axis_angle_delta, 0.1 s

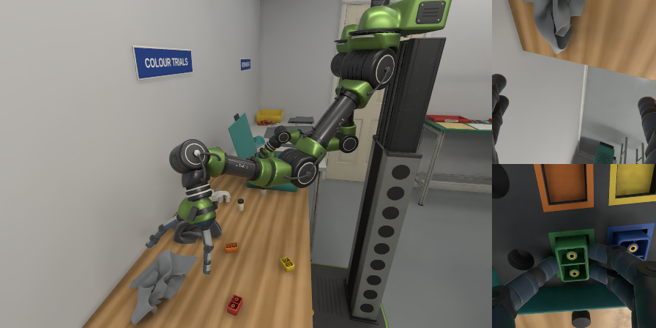R 430 -94 917, 0 12 -99, -100 -1 0, 27, tips 0 -23 145, 12 20 146, -12 21 146. L 531 686 1059, 33 34 -88, -94 6 -33, 126, tips 0 75 145, 12 -74 147, -12 -74 147. Base. Camera 270 1124 1494, 20 -90 -38, -98 -21 0

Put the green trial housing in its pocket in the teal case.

right position: 0.0 0.0 -0.1; rotation: 0.65 -0.70 0.28 0.1; gripper: 3.2; thumb: 0.0 -0.3 0.0; index: 0.0 0.4 0.0; middle: 0.0 0.4 0.0
left position: 0.0 0.0 0.0; rotation: -0.99 -0.11 -0.01 0.1
base: 0.0 0.0 0.0
